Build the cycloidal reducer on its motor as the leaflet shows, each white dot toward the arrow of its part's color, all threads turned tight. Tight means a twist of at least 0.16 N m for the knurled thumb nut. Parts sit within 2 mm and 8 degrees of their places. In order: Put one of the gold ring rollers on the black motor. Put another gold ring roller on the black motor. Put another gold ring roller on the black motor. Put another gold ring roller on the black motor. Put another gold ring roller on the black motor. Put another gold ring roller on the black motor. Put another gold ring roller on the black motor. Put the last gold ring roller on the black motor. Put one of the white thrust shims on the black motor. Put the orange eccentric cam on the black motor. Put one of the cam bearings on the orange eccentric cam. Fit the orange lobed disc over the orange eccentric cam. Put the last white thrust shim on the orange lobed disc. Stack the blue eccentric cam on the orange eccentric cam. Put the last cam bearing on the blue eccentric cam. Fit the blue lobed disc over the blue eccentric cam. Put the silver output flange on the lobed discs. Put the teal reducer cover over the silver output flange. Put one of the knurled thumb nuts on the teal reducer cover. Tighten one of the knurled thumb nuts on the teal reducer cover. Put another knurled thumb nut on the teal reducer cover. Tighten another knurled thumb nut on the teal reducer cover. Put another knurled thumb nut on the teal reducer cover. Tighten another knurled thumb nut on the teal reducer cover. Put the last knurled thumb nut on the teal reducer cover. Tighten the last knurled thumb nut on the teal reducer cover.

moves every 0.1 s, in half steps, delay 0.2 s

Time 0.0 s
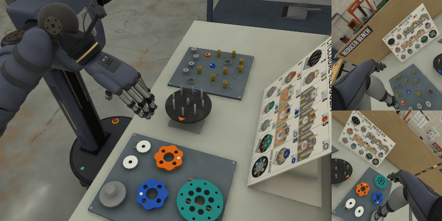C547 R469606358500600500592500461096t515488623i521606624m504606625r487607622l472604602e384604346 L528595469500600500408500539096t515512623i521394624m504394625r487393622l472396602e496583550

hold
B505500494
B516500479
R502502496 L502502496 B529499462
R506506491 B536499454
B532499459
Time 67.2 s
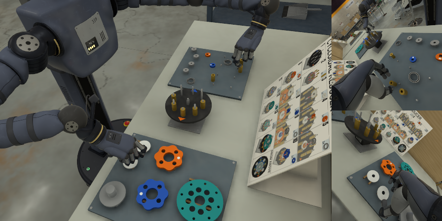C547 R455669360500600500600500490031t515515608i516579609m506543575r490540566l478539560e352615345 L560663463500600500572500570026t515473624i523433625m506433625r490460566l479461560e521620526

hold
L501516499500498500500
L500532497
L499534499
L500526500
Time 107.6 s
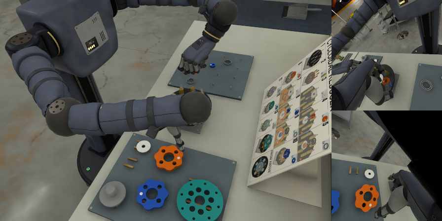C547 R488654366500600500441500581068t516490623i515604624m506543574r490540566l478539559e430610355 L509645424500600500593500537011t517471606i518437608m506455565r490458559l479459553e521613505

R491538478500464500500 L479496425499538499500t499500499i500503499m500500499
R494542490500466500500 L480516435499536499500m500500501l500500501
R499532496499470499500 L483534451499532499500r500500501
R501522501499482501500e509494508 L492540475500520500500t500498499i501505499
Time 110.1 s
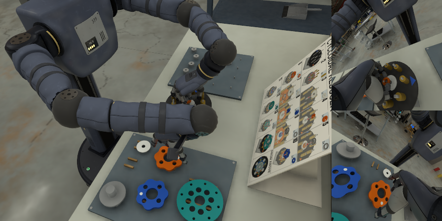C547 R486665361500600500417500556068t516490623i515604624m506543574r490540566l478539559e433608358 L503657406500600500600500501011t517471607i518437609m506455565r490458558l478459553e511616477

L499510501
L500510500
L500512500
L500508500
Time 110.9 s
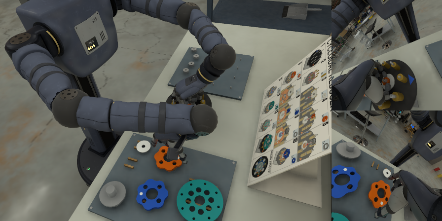C547 R486665361500600500417500556068t516490623i515604624m506543574r490540566l478539559e433608358 L503660406500600500600500501011t517471607i518437609m506455565r490458558l478459553e510618477

Lt500499499i501503499
Lt500501500i500500501
Lt500502500i500498500
Lt499504501i499497500
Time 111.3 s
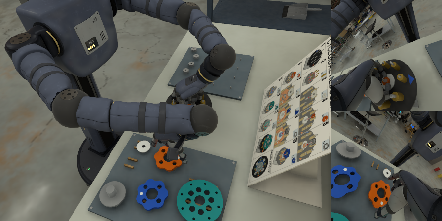C547 R486665361500600500417500556068t516490623i515604624m506543574r490540566l478539559e433608358 L503661406500600500600500501011t517471607i518437609m506455565r490458558l478459553e510618477

Lt499505502i499496500
Lt499503500i499495500m500501502r500501502l500501501
Lt500500499m500501504l500501502
hold
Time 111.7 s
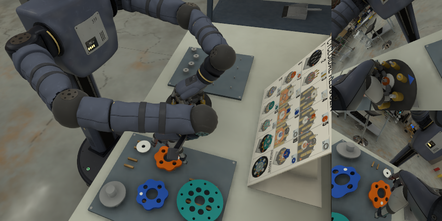C547 R486665361500600500417500556068t516490623i515604624m506543574r490540566l478539559e433608358 L503661406500600500600500501017t517476608i517433609m506455566r490458559l478459553e510618477

L500486500r500500502
L500462500l501500501e503474497
L500438500500498500500t499507500i499493499m500500503r500500502l500500502e504460499
L499424501500492500500t499508500m500500504r500500502
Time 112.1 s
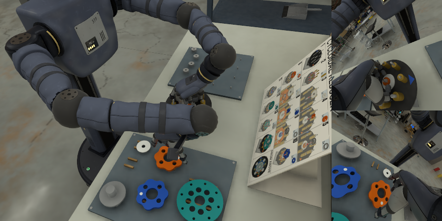C547 R486665361500600500417500556068t516490623i515604624m506543574r490540566l478539559e433608358 L503657405500600500600500501017t517475607i517430609m506456569r490459561l478460555e511616477

L501428510500482500500t499506500m500500504r500500502l500500502
L503442524500472500500t500502500r500500502
L505472541500464500500r500500502l501500501
L505502554501464501500m500500501l501500501
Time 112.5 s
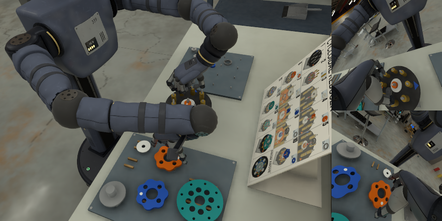C547 R486665360500600500417500556068t516490623i515604624m506543574r490540566l478539559e433608358 L503643408500600500599500514028t516483607i516423608m506456573r490459564l478460557e514610482

L506524561501464501500r500501501
L506530561500464500500r500501501l500501501e524524599
L505530563499464501500e518518602
L505530563499464501500
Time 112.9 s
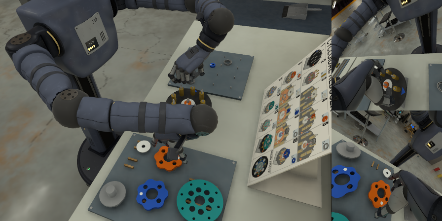C547 R486665361500600500417500556068t516490623i515604624m506543574r490540566l478539559e433608358 L505646420500600500592500540028t516483607i516423608m506456574r490459565l479460558e520614502

L508530563501464501500l501500501
L506530561501464501500
L506530561500464500500
L505530563500464500500
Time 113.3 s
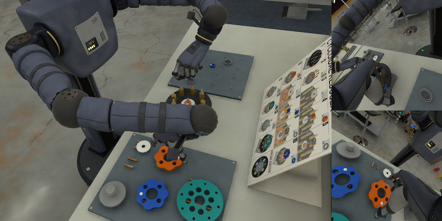C547 R486665361500600500417500556068t516490623i515604624m506543574r490540566l478539559e433608358 L506652433500600500578500563028t516483607i516423608m506456574r490460566l479461559e521618523

L506530561500464500500
L506532561500464500500e478498587
L505538554500466500500
L505546541500466500500
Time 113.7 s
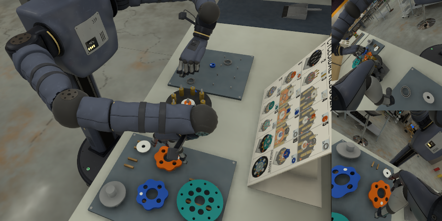C547 R486665361500600500417500556068t516490623i515604624m506543574r490540566l478539559e433608358 L508659447500600500558500582028t516483607i516423608m506456574r490460566l479461560e518619543

L501546526500470500500
L501540510500476500500
L501528501500484500500
L500516500
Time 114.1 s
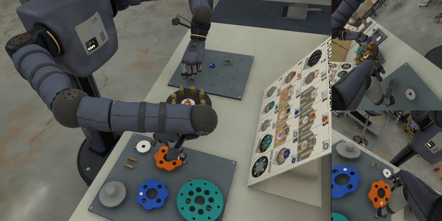C547 R486665361500600500417500556068t516490623i515604624m506543574r490540566l478539559e433608358 L508668453500600500538500592028t516483607i516423608m506456574r490460566l479461560e514621553

L500506500500498500500
hold
hold
L500516500
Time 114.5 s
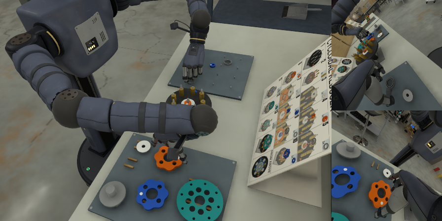C547 R486665361500600500417500556068t516490623i515604624m506543574r490540566l478539559e433608358 L508670453500600500535500594028t516483607i516423608m506456574r490460566l479461560e513622553

L501532499
L501536499
L499526499
L497514500
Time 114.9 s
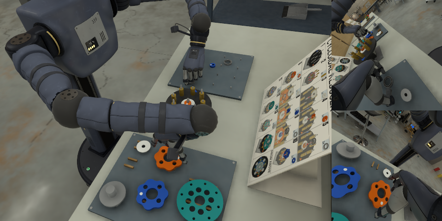C547 R486665361500600500417500556068t516490623i515604624m506543574r490540566l478539559e433608358 L509676453500600500535500594028t516483607i516423608m506456574r490460566l479461560e513624553

L500504500
hold
Lt501495500i501504500
Li501505500
Li501505500
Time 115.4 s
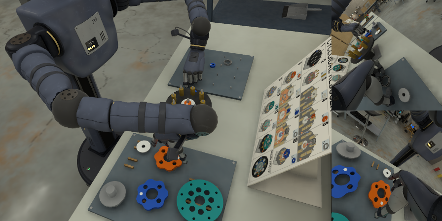C547 R486665361500600500417500556068t516490623i515604624m506543574r490540566l478539559e433608358 L508677453500600500535500594028t516482607i516424608m506456574r490460566l479461560e513624553

Li500505500
Li500505500
Lt500499499i500505500
Lt500496499i500502500
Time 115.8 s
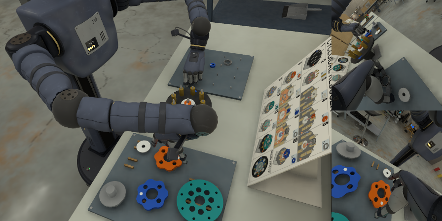C547 R486665361500600500417500556068t516490623i515604624m506543574r490540566l478539559e433608358 L508677453500600500535500594020t517478607i517430608m506456574r490460566l479461560e513625553

Lt500498499i500501499
Lt500497499i501503498m500500497r500500498l500500498
Lt500495498i501506497r500500497
Lm500500497l500500497
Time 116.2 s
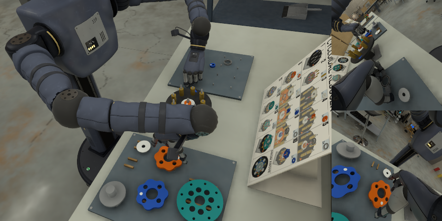C547 R486665361500600500417500556068t516490623i515604624m506543574r490540566l478539559e433608358 L508677453500600500535500594018t517477606i517432608m506456574r490460566l479461560e513624553

Lt500495499i501507498m500500497r500500497
Lt500498499i501505499m500500497r500500497l501500498
Lm500500497r500500497l500499498
Lm500500497l500500498
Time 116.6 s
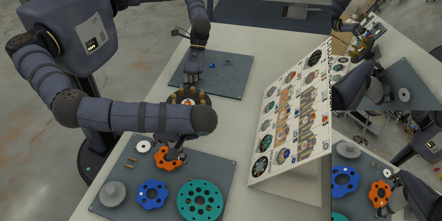C547 R486665361500600500417500556068t516490623i515604624m506543574r490540566l478539559e433608358 L508677453500600500535500594018t517476607i517432608m506456570r490460562l479460556e513624553

L500496500r500499498l500499498
L500480500
L500460497500498500500
L497442484500492500500
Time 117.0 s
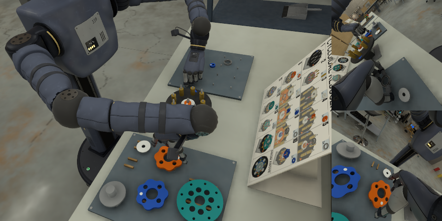C547 R486665361500600500417500556068t516490623i515604624m506543574r490540566l478539559e433608358 L509677453500600500535500594018t517476607i517432608m506456566r490459559l479460554e513624553

L495432467500488500500
L493434442501484499500e526474448
L492446419500482500500e530476425
L491454409500482500500e528482411
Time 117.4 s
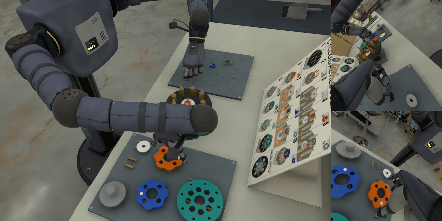C547 R486665361500600500417500556068t516490623i515604624m506543574r490540566l478539559e433608358 L508664448500600500529500596018t517476607i517432608m506456566r490459559l479459553e516620547

L490456407500482500500r499499500e524480412
L490456407500482500500t500497499m500500499
L490456407499482499500i501506498r500499499l500500499
L490456410499482499500t500496499m500499498r500499498
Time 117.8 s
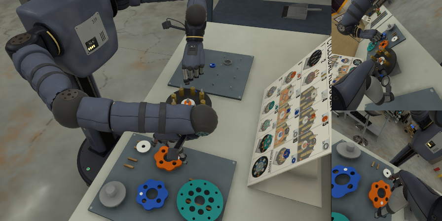C547 R486665361500600500417500556068t516490623i515604624m506543574r490540566l478539559e433609358 L506653426500600501514499599018t517476607i517432608m506456566r490458559l479459553e521615527

L489464416499484499500t500495498i501507497m500499498l500499498
L493490432499486499500t500494498m500499498r500499498
L496520453500488500500i501508497
L498534477
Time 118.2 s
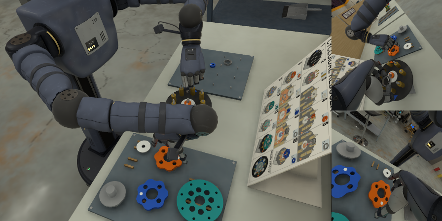C547 R486665361500600500417500556068t516490623i515604624m506543574r490540566l478539559e433608358 L504646409500600500503500600018t517476607i518432608m506455564r490458557l478458552e521611509

L500534494
L499522501
L499510501t500496498i501506498
L500504500499500499500t499498499i500504499
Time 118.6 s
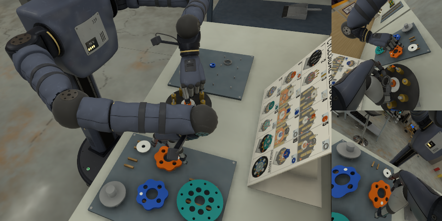C547 R486665361500600500417500556068t516490623i515604624m506543574r490540566l478539559e433608358 L504653405500600501499499600018t517476607i517432608m506455563r490457556l478458551e521614507

Li500504498m500501501r500500501l501501501
Lt500498499m500501502r500501502
Ll500501502
L499500501
